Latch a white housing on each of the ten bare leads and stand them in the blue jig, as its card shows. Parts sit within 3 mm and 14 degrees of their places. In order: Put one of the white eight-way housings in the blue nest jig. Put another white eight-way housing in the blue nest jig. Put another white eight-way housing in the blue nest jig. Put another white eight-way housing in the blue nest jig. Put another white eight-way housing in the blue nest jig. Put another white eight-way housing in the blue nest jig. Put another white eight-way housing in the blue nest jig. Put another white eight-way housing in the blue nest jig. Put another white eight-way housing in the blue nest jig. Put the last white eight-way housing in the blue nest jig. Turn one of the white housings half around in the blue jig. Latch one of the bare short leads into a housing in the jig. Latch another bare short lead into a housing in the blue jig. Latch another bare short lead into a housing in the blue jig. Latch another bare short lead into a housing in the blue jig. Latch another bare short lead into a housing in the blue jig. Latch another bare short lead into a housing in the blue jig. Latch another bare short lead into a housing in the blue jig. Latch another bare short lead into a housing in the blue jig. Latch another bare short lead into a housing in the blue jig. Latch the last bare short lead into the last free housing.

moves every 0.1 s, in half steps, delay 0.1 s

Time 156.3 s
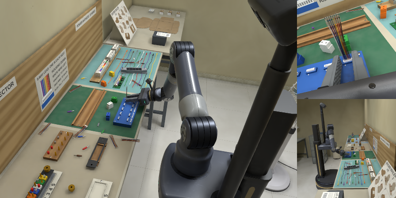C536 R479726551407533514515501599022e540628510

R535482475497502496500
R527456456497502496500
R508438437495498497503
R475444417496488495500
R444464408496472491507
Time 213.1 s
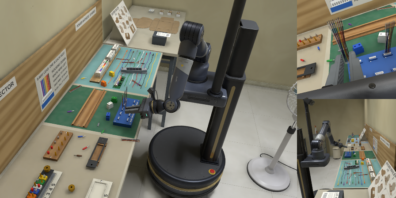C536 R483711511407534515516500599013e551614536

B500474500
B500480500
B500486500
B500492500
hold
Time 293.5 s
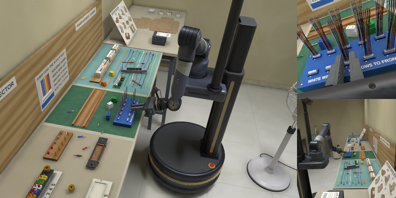C536 R488725530407533514516502599013e550623541

hold
hold
R502498501
R506496501
R524490506500498496500
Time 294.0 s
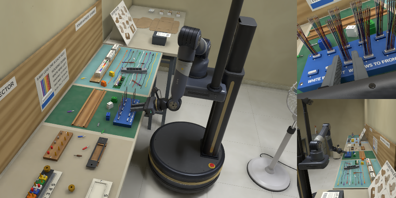C536 R489725530407533514516502599022e551623541

R541478517497500492500
R542448537495506488500
R534422560489516486500
R526412581482526482500
R517416594477534479500
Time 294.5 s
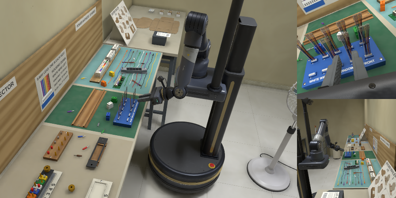C536 R498710542413545520526507596022e558602555

R504434610473544477500
R496454622472554476505
R488476629468564475500
R482492630465572475505
R480498631462578478500
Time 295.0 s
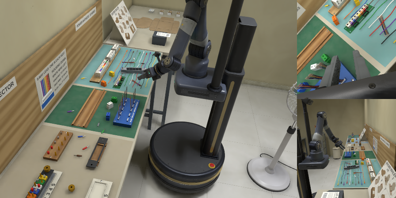C536 R496699574444571542573520565030e556584584

R481500628457580482504
R481500628455582488500
R482500623454582492500
R483500620456580498500
R483498620455580504500
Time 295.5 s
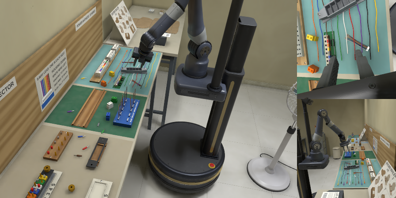C536 R490700608484593533597522486034e553580605

R483500620459578510500
R481500621461576514500
R482502623464574517500
R482506623468570519500
R477518619472564519500
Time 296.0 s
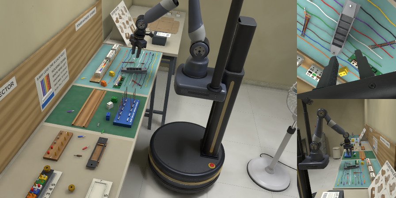C536 R484700640485599506559514421034e551581622

R469534617475558518500
R463552607480550517500
R459564598484544514500
R459568584487536511500
R463564567490528511500
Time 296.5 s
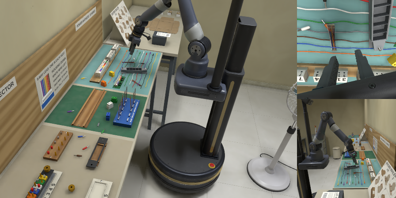C536 R474714669472596497516502401034e537592642

R472552551494520508500
R480536535497512505500
R492518516501506503500
hold
R501500498
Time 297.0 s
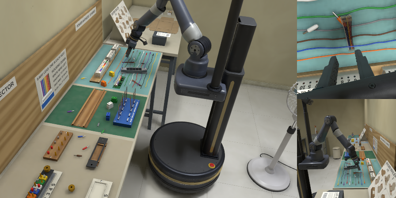C536 R469723677467594498504499400034e531599649

hold
R497500496500500500493
R489502490500502500500
R480510485502504501500
R480528487501506503500
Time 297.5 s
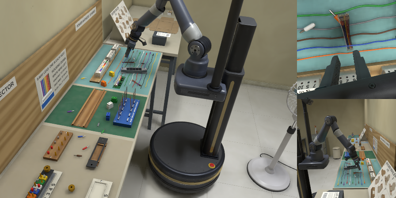C536 R467724675467594499503500400027e529600649

R485544490501508503500
R492544494
R499536497
R502526501
R502516501
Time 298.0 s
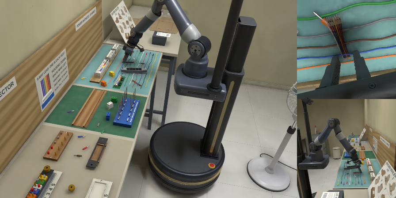C536 R465734674466594500499500400027e523607651

hold
hold
R502504501
R500504500500500500473
hold
hold
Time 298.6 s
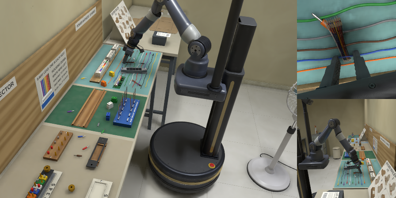C536 R465735674466594500500500400018e523607651

hold
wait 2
R504500502
R517486502
R533466497500498500500
R541440476503490499500
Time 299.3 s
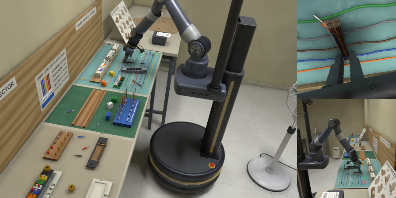C536 R467733674466594500500500400013e526603650

R540426453505482496500
R542420432506472492500
R546422420508466488500
R546430411514458487500
R543438403516452486500
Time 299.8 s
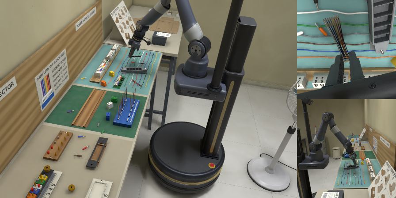C536 R478713658472596499523506403013e542587634

R538454396517446484500
R532470390521440481500
R527484386526434480500
R524494384528430481500
R520498387532428482500
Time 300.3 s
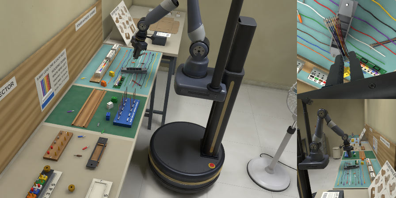C536 R487704629486599508572516433013e551581617

R521500385535426484500
R520500387538424488500
R519500388538422492500
R519500388539424498500
R520500387542422501500
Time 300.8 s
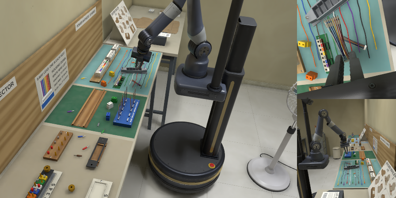C536 R493703598481593533598518505013e551582599

R520500387539422507500
R521500385539424511500
R522500383537428515500
R520500382535430520500
R519502379531434523500
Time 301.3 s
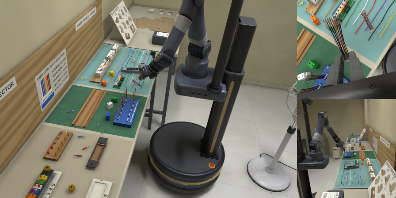C536 R499704566445573540568511573013e557588576

R517506380526440524500
R510518384523448525500
R501530388518458525500
R487544394514466525500
R473554403512474524500
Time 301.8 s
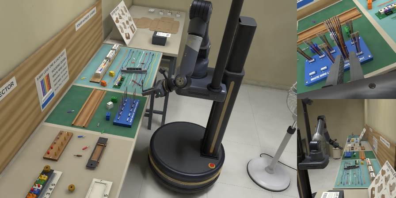C536 R502709534415549520523501597013e561604551

R458554429506488519500
R442548455500498513500
R441534483498502508500
R450520501
R471506508
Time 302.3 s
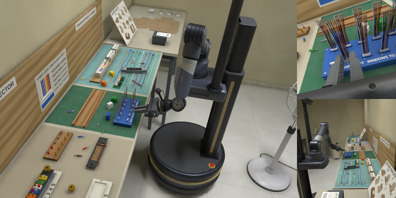C536 R490721519408536514515500599013e553621541

R490500506
hold
hold
hold
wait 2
R500506509504500493500
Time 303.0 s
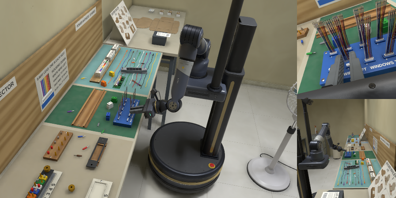C536 R487722520408536515515500599013e552621541

R499512515506500488500
R499512515507502490500
R500508509507502495500
R500508504505500498500
R500506504
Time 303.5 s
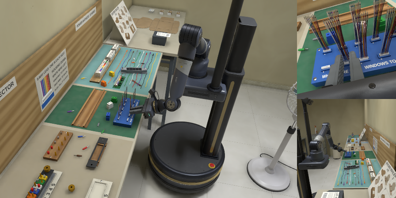C536 R487725522411542518516493598013e551621541

hold
hold
R499502502
R498500499
R499500497
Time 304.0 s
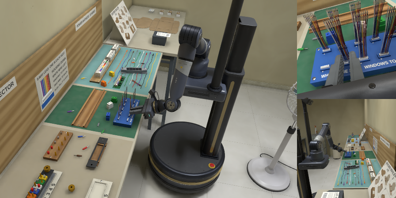C536 R487725522411541518516492598013e551621541

R497500496
R497500496
R497500496
hold
R498500499
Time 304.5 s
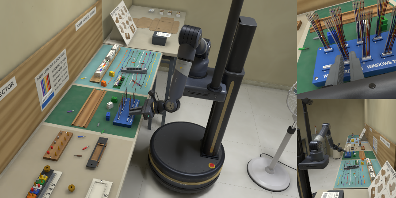C536 R486725521411541518516492598013e551622541

R498500499
hold
hold
hold
hold
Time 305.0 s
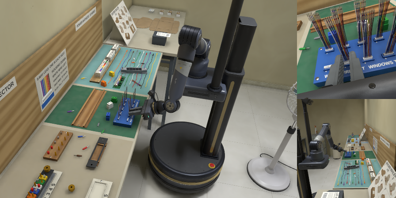C536 R486725521411541517516492598013e551622541

R500500500
hold
R501502498
R501502498
R501502498496500500500
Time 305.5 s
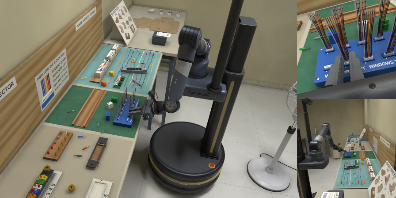C536 R486725520411541518516492598013e551622541

R502502501488500501500
R502504501486498502500
R500500504486498502500
R501498503
hold
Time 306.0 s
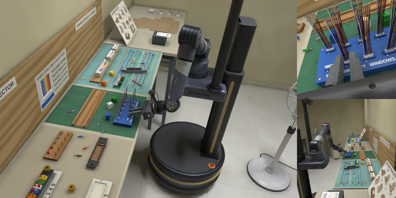C536 R486726520410542513515502599013e551621541

hold
hold
R501500503
R501504503
R501508503
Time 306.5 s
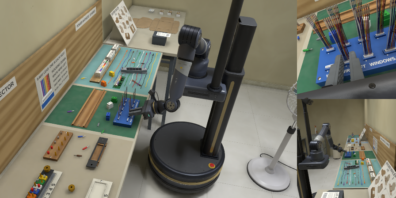C536 R486726521410542513515502599013e551622541

R502510501
R502510501498500499500
hold
hold
hold
R499500502500500500500
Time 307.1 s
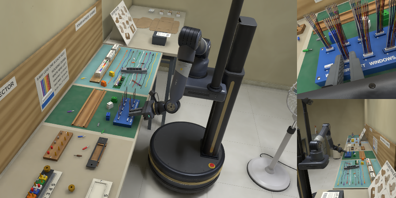C536 R486726520409540513516503599013e551623540

hold
hold
hold
R501498503500500500500
hold
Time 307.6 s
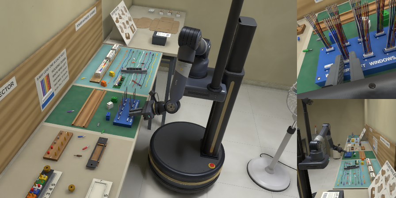C536 R486726521409539513516502599013e551623540

hold
hold
R499500502500500500510
R499500502500500500509
hold
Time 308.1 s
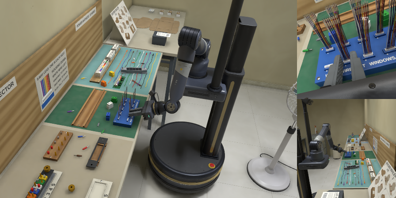C536 R486726521409540513516502599023e551623540

R502498501
R504498500
R523494503501498494500
R544484507503498490500
R554456521509500487500
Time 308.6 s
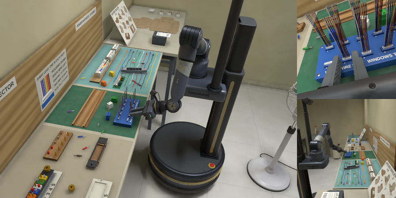C536 R491725521411543513515501599022e554620541

R551432540516504481500
R543424565522512471500
R536430588523518460507
R524452607520524447500
R513474619518530439509
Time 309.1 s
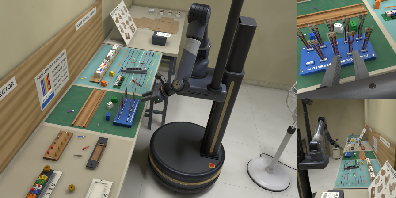C536 R502708540430564532523477595029e559596561

R505488626508534432500
R502498627496536428500
R501500624482536430500
R502500618469536437500
R500504614461538449500
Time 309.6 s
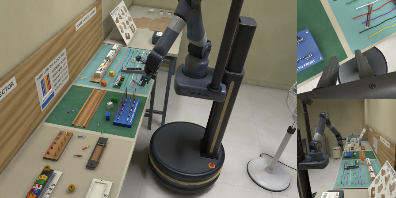C536 R502707573494593537533467589034e548587587

R493514609456538459503
R485526603454538467500
R479538597456538477500
R473546583461536484500
R471548566469530491500
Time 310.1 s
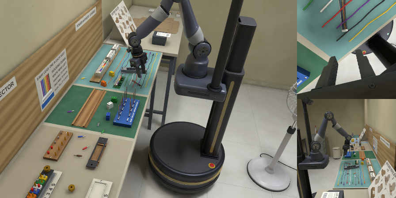C536 R497715599527596491558491581037e532590610

R475540548479520496500
R483530534487512500500
R491516518493506501500
hold
hold
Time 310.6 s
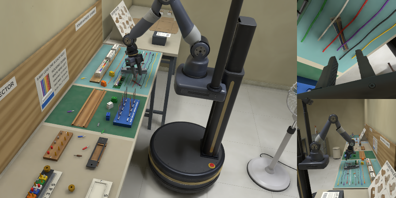C536 R493722607528593477566499575037e524596618

hold
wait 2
R503500499
hold
R503498499
hold
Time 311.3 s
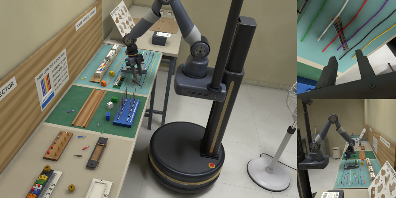C536 R493722607528593477566499575037e524596618

hold
R509508491500500500490
R515518480501502503500
R515534479
R512546486501500503500
R505546494
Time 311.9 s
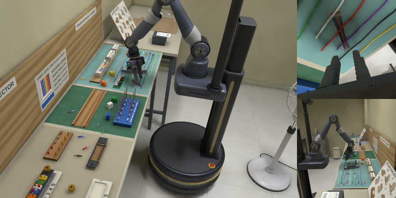C536 R496727603526594477567499574027e521598616

R503538499
R502528501
R502518501
hold
R500510500
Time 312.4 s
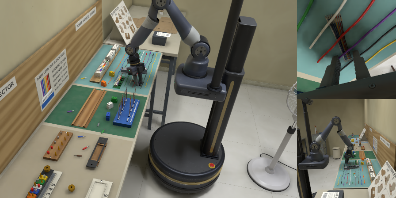C536 R496734602526594477567500575026e517602616

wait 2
R502504501
R502498501
R500498504
R497498505
R498502504
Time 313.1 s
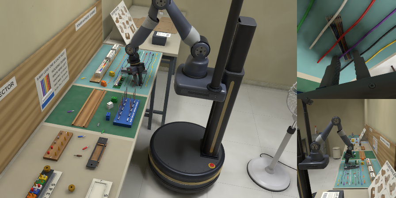C536 R496734603526594478567500574027e517602616

R501504503
R502504501500500500473
hold
hold
hold
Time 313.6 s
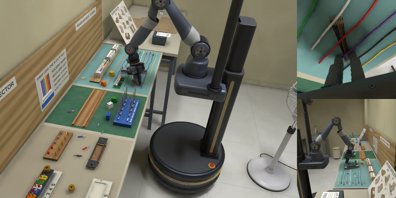C536 R495734603526594477567500575014e517602616

hold
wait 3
R523500485
R542492466
R555468450504496502500
R553442444509488505500
